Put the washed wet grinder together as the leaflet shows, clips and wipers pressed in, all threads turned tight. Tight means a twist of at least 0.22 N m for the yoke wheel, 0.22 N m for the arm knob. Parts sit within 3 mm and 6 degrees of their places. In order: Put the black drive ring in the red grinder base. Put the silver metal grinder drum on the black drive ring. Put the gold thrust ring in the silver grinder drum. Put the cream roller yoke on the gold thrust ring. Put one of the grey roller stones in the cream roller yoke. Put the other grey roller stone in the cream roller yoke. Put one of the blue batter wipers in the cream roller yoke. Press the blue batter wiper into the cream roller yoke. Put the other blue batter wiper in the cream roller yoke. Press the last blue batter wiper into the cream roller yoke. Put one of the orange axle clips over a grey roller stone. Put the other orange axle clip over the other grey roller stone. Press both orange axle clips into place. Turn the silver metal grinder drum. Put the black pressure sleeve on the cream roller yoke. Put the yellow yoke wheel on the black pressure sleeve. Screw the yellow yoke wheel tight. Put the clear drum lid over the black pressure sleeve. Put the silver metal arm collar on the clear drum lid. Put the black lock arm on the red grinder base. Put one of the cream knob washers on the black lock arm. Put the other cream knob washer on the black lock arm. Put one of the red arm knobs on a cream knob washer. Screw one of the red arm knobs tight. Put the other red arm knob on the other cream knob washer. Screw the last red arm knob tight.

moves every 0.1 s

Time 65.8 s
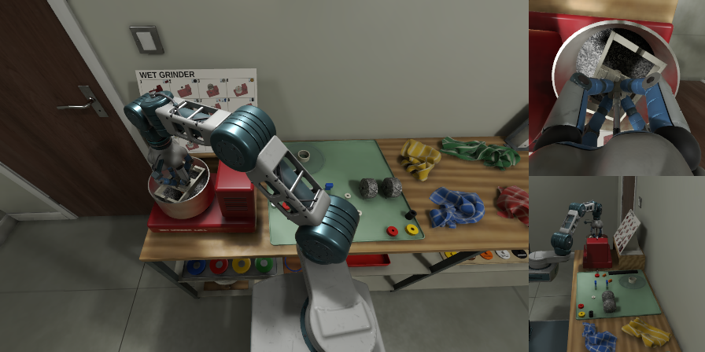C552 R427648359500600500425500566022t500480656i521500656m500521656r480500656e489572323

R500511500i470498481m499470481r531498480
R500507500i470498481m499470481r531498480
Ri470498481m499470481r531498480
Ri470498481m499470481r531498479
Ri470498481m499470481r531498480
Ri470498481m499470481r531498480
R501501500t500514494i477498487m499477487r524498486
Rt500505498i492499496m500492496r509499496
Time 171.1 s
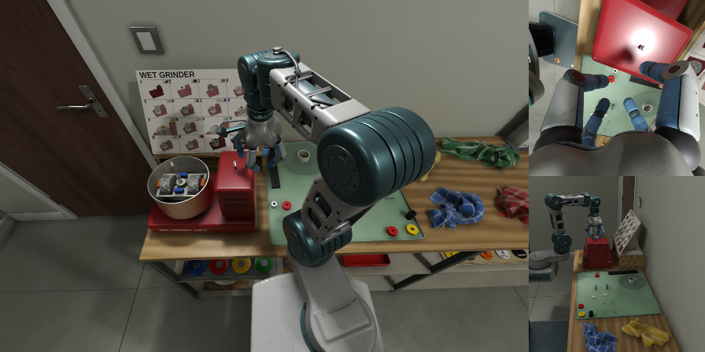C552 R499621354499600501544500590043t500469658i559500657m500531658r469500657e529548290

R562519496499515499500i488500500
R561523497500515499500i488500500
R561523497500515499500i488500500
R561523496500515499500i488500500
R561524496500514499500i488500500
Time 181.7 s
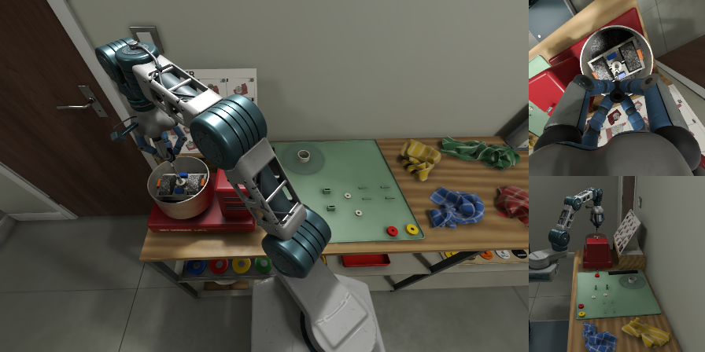C552 R427618359500600500468500595019t500482657i519500656m500520657r481500657e484561315

R499509496i491501496m498487494r511501495
R500514499i491501496m498487494r511501495
R500520500i490501496m498487494r511501495
R500525500i490501496m498487494r511502495
R500529500i490501496m498487494r511502495
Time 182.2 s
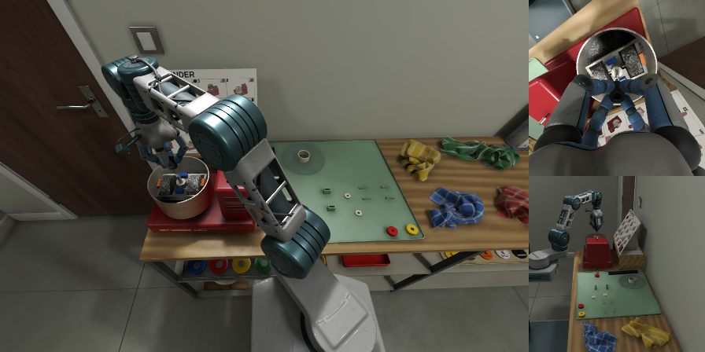C552 R427627358500600500468500595019t500482657i519500656m500520657r481500657e484560314

R501531500t500508496i489501494m498486493r513502494
R501532500t500509496i487502493m498484492r514502493
R500528500t500510495i485502492m498483491r516502492
R500521500i486502493m498482491r516502492
R500515500i486502493m498482491r516502492
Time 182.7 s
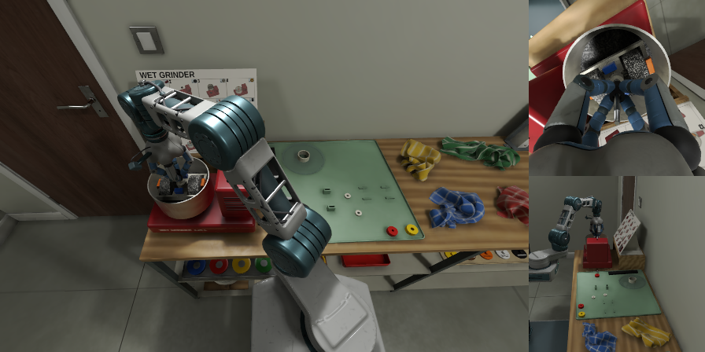C552 R427642358500600500468500595019t500482657i519500656m500520657r481500657e483562315

R501511500t500506498i491501496m498487494r511502495
R501508500i491501496m498487494r511502495
Rt500507497i491501496m498487494r511502495
Ri491501496m498487494r511502495
Rt500506497i492501496m498488494r510502495
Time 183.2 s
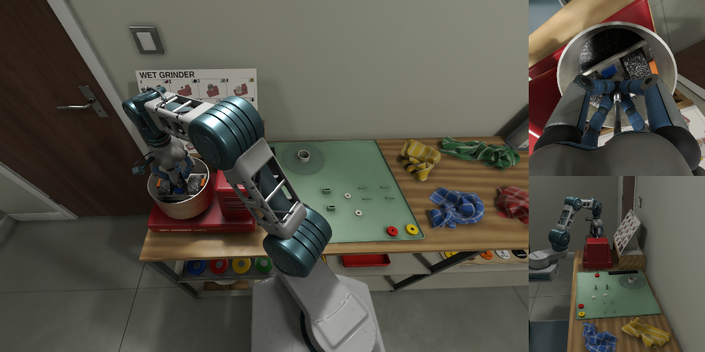C552 R427645358500600500468500595019t500482657i519500656m500520657r481500657e483562316

Ri492501496m498488494r510502495
Rt500504498i494501497m499491496r507501497
Rt500502499i498500499m500497499r502500499
Rt500499500i501500500m500501500r499500500
Rt500497500i503500500m500503500r497500500
R500500500t500495500i505500500m500505500r495500500
Rt500489500i510500500m500510500r490500500
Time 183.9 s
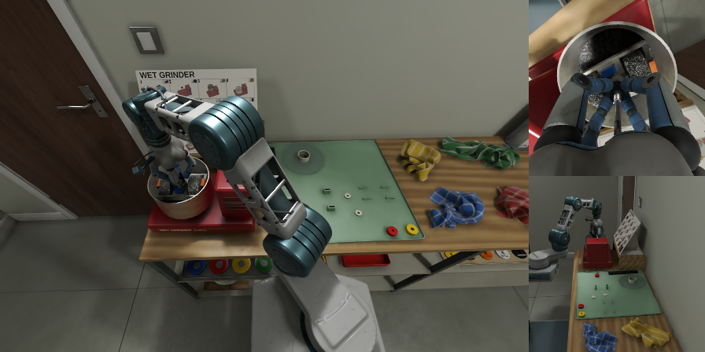C552 R427645359500600500468500595028t500477657i524500657m500524657r476500657e483562316

Rt500491500i508500500m500507500r492500500
Ri505500500
R500498500i502500500
R500491500i501500500
R500482500i500500501
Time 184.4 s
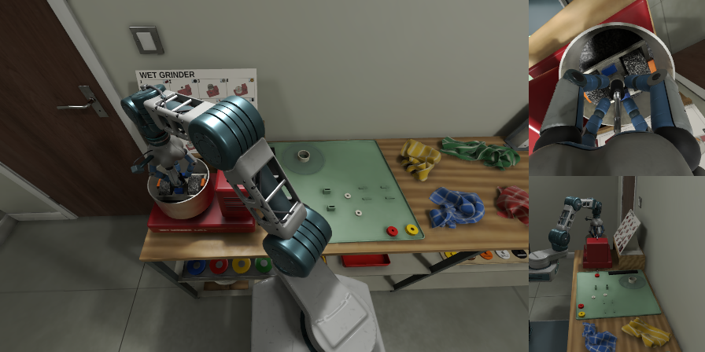C552 R427643358500600500468500595042t500469657i530500657m500530657r470500657e483562316

R500470500
R500460500t500505500i496500500m500495500r505500500
R501454500t500511500i488500500m500489500r511500500
R503454500t500511500i488500500m500489500r511500500
R508463500t500505500i495500500m500495500r505500500
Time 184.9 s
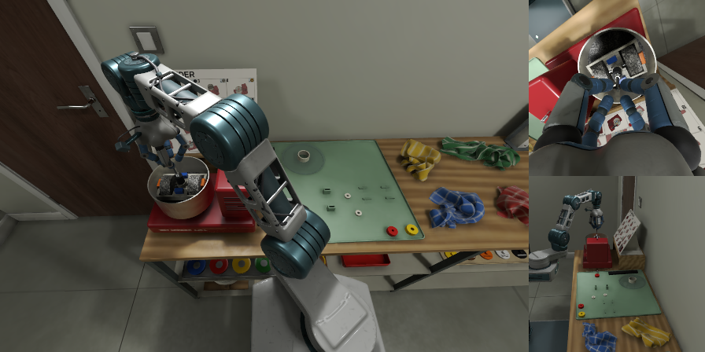C552 R428622359499600501468499595022t500480657i520500657m500520657r479500657e484560314

R513475500499502499500t500506497i491500496m500490496r509500496
R522485500499503499500t500504500i496500500m500496500r504500500
R533492500500505500500t500505498i491500496m500492496r508500496e530488497
R547497500500506500500t500512494i481500489m500482490r518500490e543484494
R557500500500508500500t500501500i499500500m500499500r501500500
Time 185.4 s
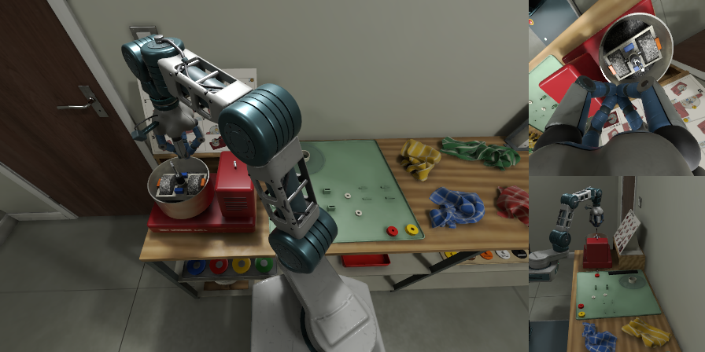C552 R444616358500600500476500597003t500488654i510500653m500511653r490500653e496554311

R562502499500510500500t500505498i492500496m500491496r508500497
R565503498499511500500t500496503i506500504m500505504r495500504
R568503498499512499500t500498501i502500501m500502501r497500501
R568504498499513499500t500496502i505500503m500505502r494500503
R566508497499513499500t500498501m500502501r497500502
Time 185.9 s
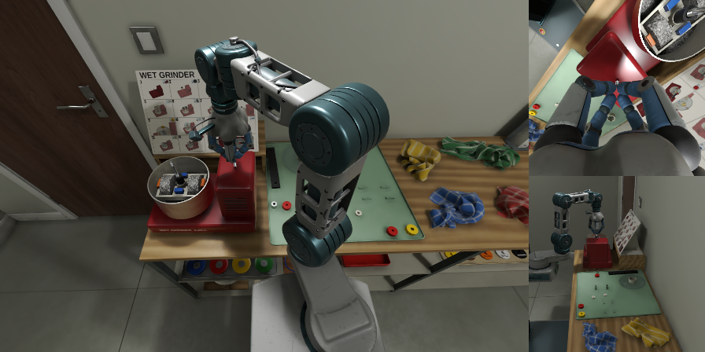C552 R479618357500600500497500600012t500484657i514500656m500515656r485500656e521548302

R565512497499514499500t500499501
R562517497500514500500m500501501
R558519496500513500500
R550518495500511499500
R542515496500507499500
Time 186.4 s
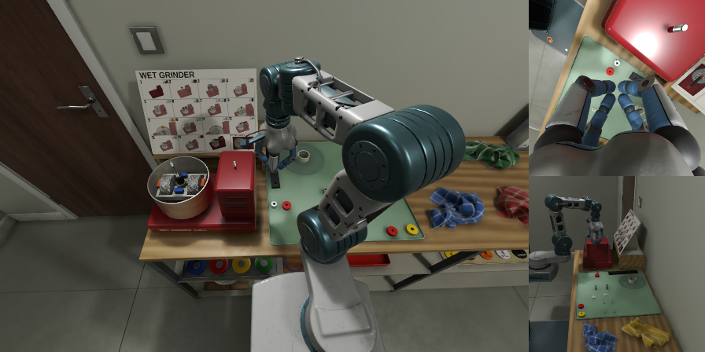C552 R508627355499600501519500598014t500484657i516500657m500516657r483500657e537548291

R540515496500500498500
R545516496500494498500
R553519495501490498500
R558522494501489498500
R561523493501489498500
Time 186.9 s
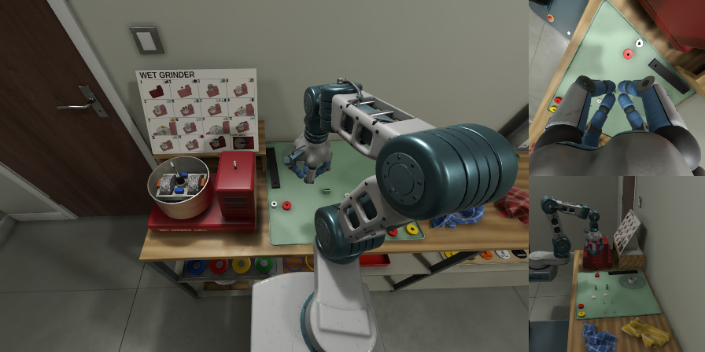C552 R535637352502600502506498600014t500484657i516500657m500516657r483500657e546549285

R562523492501489497500
R562523491502489497500e521500492
R561522491502489497500e524499496
R562523491501489497500
R562523490501489497500
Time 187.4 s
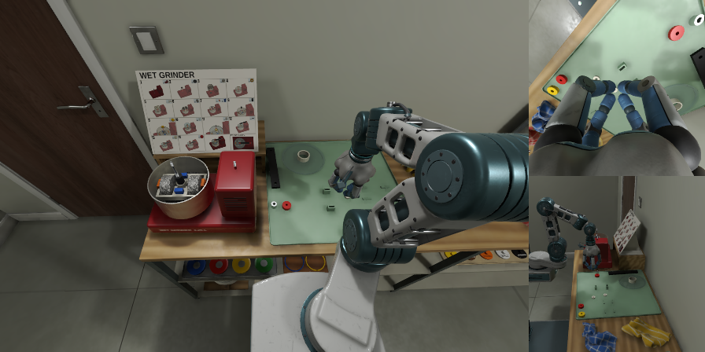C552 R567650347505600504486497599014t500484657i516500657m500516657r483500657e557549282

R561523489501488497500
R561522489501488497500
R561523489501488497500
R561523489501487497500
R561523488500486496500
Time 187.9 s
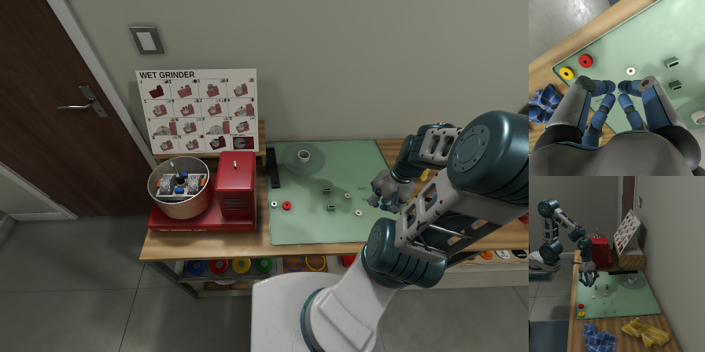C552 R599662341508599507463497593014t500484657i516500657m500516657r483500657e570548288

R562522487500486496500
R561522487500485496500
R559522487501485496500
R552520489501487497500
R543516491500490497500
